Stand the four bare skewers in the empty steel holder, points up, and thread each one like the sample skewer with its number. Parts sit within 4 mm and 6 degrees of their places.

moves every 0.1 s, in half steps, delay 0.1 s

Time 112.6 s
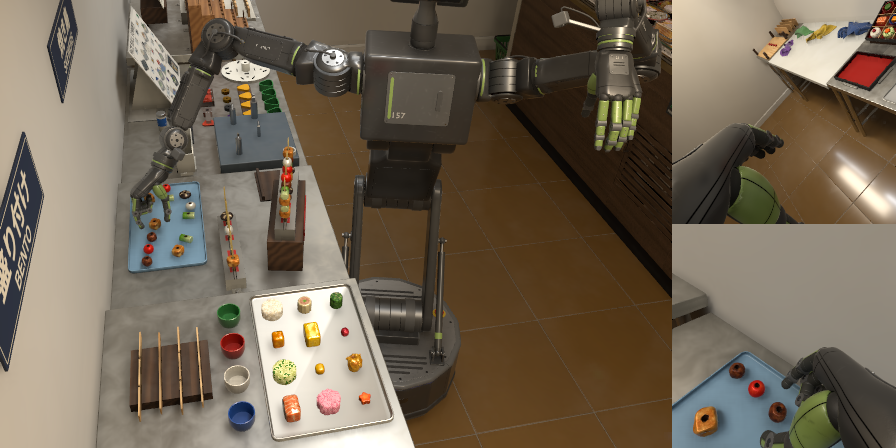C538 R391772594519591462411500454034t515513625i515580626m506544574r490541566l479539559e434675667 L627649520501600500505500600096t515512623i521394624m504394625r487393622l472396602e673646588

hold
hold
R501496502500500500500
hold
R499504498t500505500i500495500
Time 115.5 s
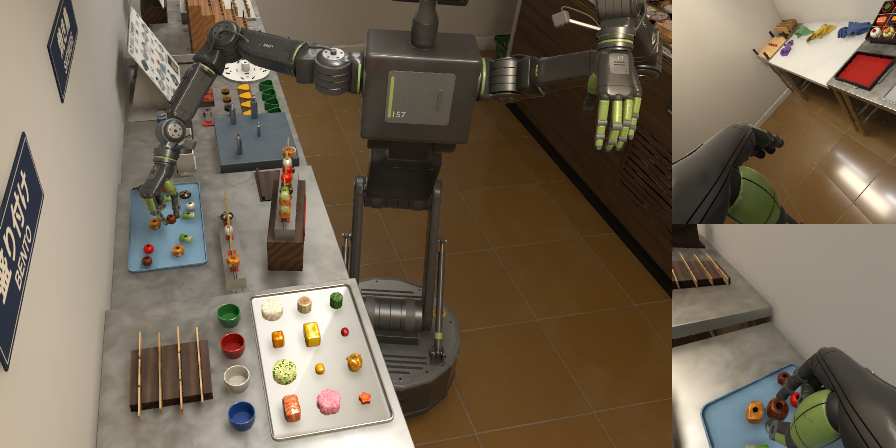C538 R406761585533591474439500421011t515527624i516561626m506544568r490541561l479540555e436679674 L627648520501600500505500600096t515512623i521394624m504394625r487393622l472396602e673645588

R574450467502446499500
R574448467502446499500
R574448464499446498500
R573448465499446498500
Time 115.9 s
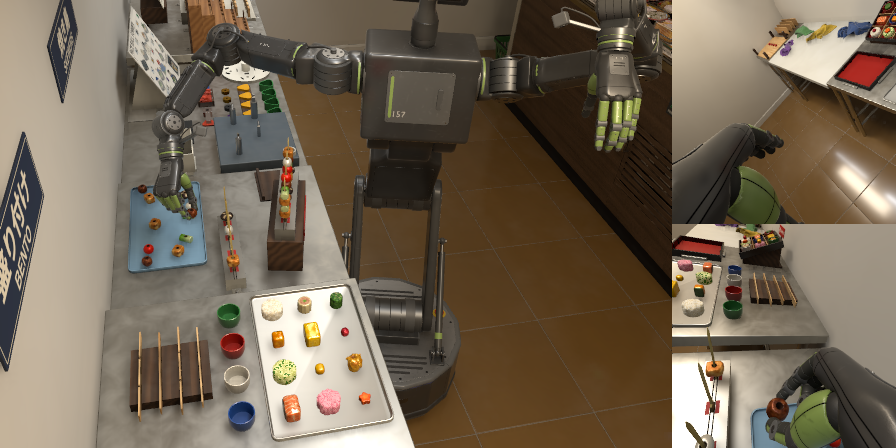C538 R422750579540591490475500403011t515527624i516561626m506544568r490541561l479540555e436680672 L627649520501600500505500600096t515512623i521394624m504394625r487393622l472396602e673645588

R574448467500444500500
R569454470500450500500
R556462476499460498500t501506499
R536474486501474497500
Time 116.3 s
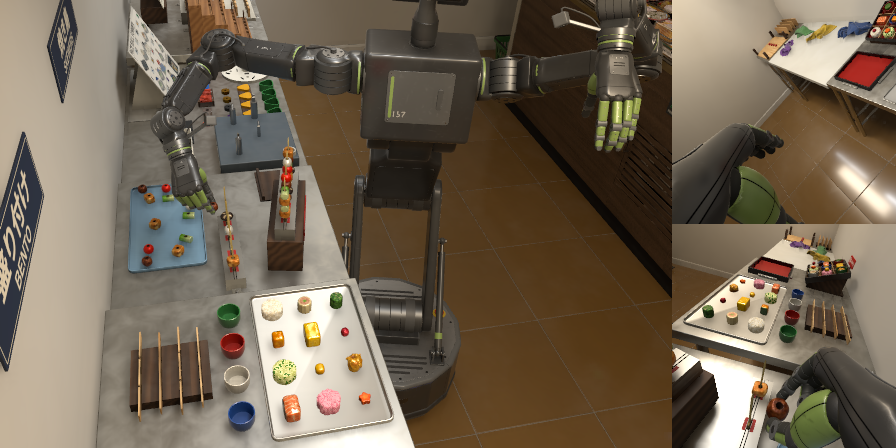C538 R436740572541591505513500401011t515527624i516561626m506544568r490541561l479540555e432681665 L627649520501600500505500600096t515512623i521394624m504394625r487393622l472396602e673645588

R516486495
hold
hold
hold
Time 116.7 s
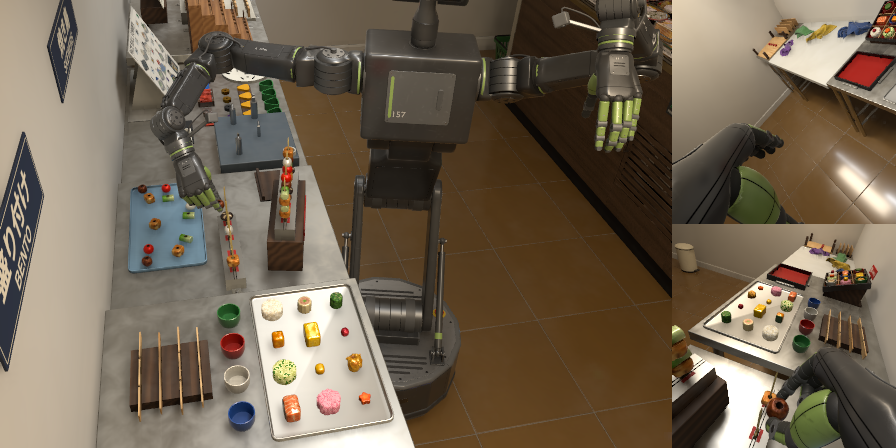C538 R439738571541591509521500402011t515527624i516561626m506544568r490541561l479540555e431681661 L627649520501600500505500600096t515512623i521394624m504394625r487393622l472396602e673645588

R523502502 L504498502
R539508501
R532512501
R514514503
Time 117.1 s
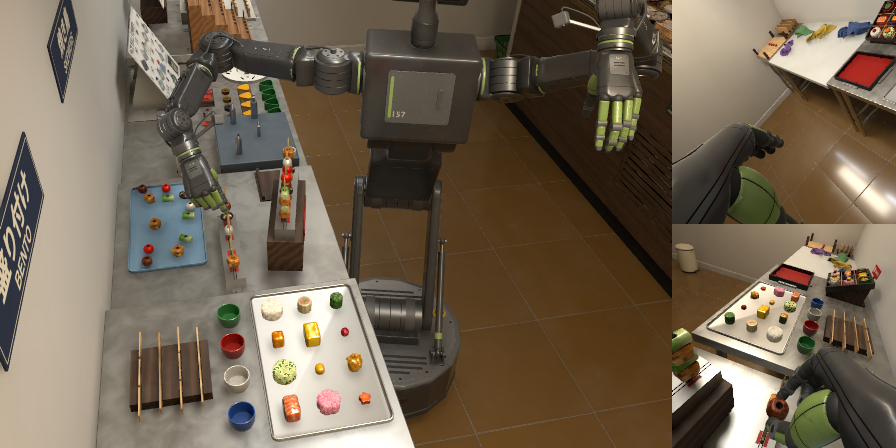C538 R444739571542590509521500402011t516527624i516561626m506544568r490541561l479540555e431681662 L627649520501600500505500600096t515512623i521394624m504394625r487393622l472396602e673645588

R504520502
R501530502
R498540501
R499548503
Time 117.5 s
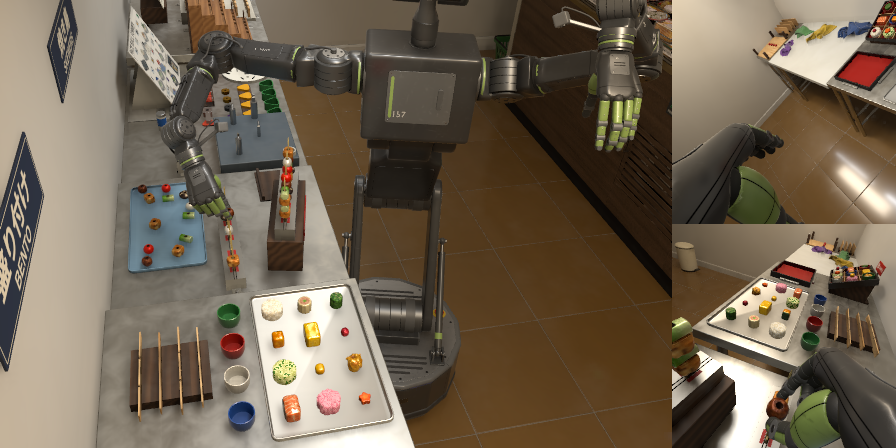C538 R445746571542590509521500402011t516527624i516561626m506544568r490541561l479540555e431681660 L627649520501600500505500600096t515512623i521394624m504394625r487393622l472396602e673645588

R502562503499498503500
R504574502e495514474
R501576502
R501568502
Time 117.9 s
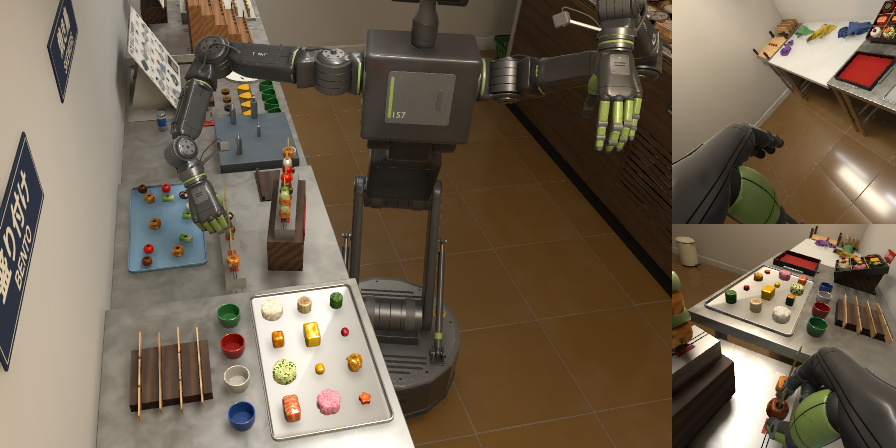C538 R445760571541591509522500402011t516527624i516561626m506544568r490541561l479540555e430682656 L627649520501600500505500600096t515512623i521394624m504394625r487393622l472396602e673645588

R501548502
R501530502
R501514502
hold
